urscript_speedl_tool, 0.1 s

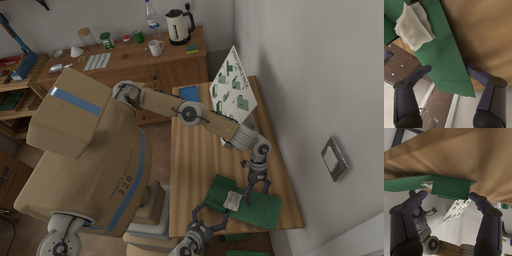R -58 872 249, 41 56 71, -90 12 43, 87, tips 0 -52 146, 0 52 147. L 115 884 293, -7 85 -52, 79 37 49, 66, tips 0 42 142, 0 -41 143. Base. Camera 922, -13 79 60, 99 16 0

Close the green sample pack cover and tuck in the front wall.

speedl(in_tool([0.001, -0.033, -0.015, 0.25, 0.08, 0.38]), a=5) # right
rq_move(117) # right
set_thumb([0.000, 0.009, -0.008]) # right
set_index([0.000, -0.032, -0.040]) # right
speedl(in_tool([0.000, 0.000, 0.000, 0.00, 0.00, 0.00]), a=5) # left
rq_move(122) # left
set_thumb([0.000, 0.000, 0.000]) # left
set_index([0.000, 0.000, 0.000]) # left
set_base([0.000, 0.000, 0.00])
